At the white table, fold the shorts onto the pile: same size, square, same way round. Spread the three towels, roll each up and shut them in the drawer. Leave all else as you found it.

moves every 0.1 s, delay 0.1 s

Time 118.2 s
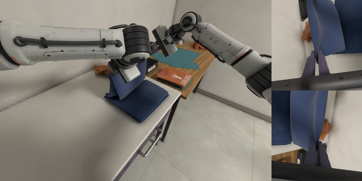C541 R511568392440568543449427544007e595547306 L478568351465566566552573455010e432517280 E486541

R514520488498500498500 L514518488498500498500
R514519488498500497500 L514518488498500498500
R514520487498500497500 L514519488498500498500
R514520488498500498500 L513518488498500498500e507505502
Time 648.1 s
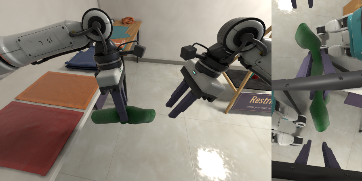C546 R531585303466594492499509600037e614555277 L491584297517594472501472404028e409535293 E500546

B500500483
B500500483
B500500483
B500500484
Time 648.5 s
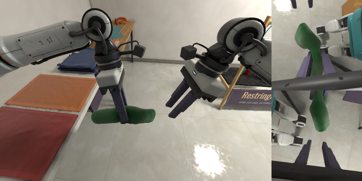C546 R531585303466594492499508600037e614555277 L491584297517594472501472404028e410535293 E500546

B500500485
B500500487
B500500488
B500500490
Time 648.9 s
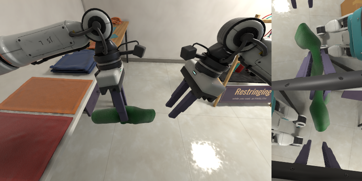C546 R531585303466594492499509600037e614555277 L491584297517594472501472404028e410535293 E500546

B500500492
B500500494
hold
B500500497
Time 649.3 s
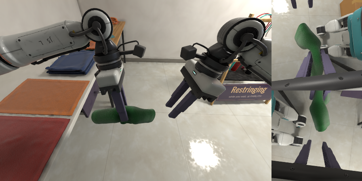C546 R531585303466594492499509600037e614555277 L491584297517594472501472404028e409535293 E500546

B500500493
B500500488
B500500490
hold
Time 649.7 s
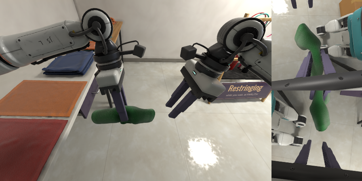C546 R531585303466594492499509600037e614555277 L491584297517594472501472404028e409535293 E500546

B501500500
B503500500
B505500500
B507500500
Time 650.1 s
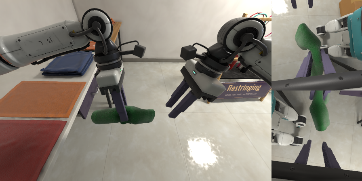C546 R531585303466594492499508600037e614555276 L491584297517594472501472404028e410535293 E500546

B508500500
B508500500
B509500500
B510500500
